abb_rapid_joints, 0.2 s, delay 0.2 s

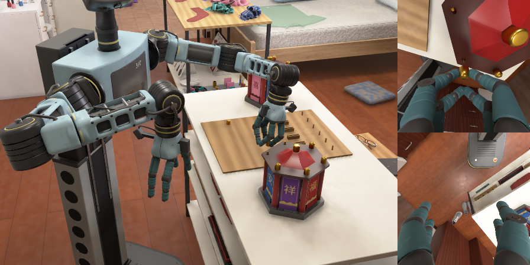R joints 121 72 -105 122 106 -97 -40, 386 -277 314, 0 0 -100, 0 100 0, 112, tips 19 -66 131, 19 66 131, -19 66 131, -19 -66 131. L joints 75 31 -67 79 -91 99 13, 515 118 224, -15 -21 -97, 82 -57 -1, 12, tips 19 15 130, 19 -13 130, -19 -5 130, -19 6 130. Torso joints 731. Base. Camera 814 -1062 979, -35 78 -51, 92 40 -1
T_ROB_R: MoveAbsJ [121.2,72.1,-105.3,122.4,105.6,-97.2,-40.0], vmax, fine, tool0;
T_ROB_R: g_MoveTo 111.7;
T_ROB_R: Set_thumb [18.6,-65.8,131.2];
T_ROB_R: Set_index [18.6,65.7,131.2];
T_ROB_R: Set_middle [-18.6,65.7,131.2];
T_ROB_R: Set_ring [-18.6,-65.7,131.2];
T_ROB_L: MoveAbsJ [74.8,31.0,-67.3,79.5,-90.8,98.9,12.5], vmax, fine, tool0;
T_ROB_L: g_MoveTo 11.8;
T_ROB_L: Set_thumb [18.7,14.7,130.3];
T_ROB_L: Set_index [18.6,-13.4,130.4];
T_ROB_L: Set_middle [-18.6,-4.7,130.1];
T_ROB_L: Set_ring [-18.6,5.5,130.1];
Set_torso [730.9];
Set_base [0.0,0.0,0.0];

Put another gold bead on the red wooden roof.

T_ROB_R: MoveAbsJ [121.1,72.1,-105.3,122.4,105.6,-97.1,-40.1], vmax, fine, tool0;
T_ROB_L: MoveAbsJ [74.5,31.4,-67.3,79.9,-91.0,98.6,12.5], vmax, fine, tool0;
T_ROB_L: g_MoveTo 0.0;
T_ROB_L: Set_thumb [18.7,-0.2,124.0];
T_ROB_L: Set_index [18.6,9.9,118.8];
T_ROB_L: Set_middle [-18.6,16.6,116.7];
T_ROB_L: Set_ring [-18.6,-15.4,117.4];
Set_base [-0.1,0.0,0.0];
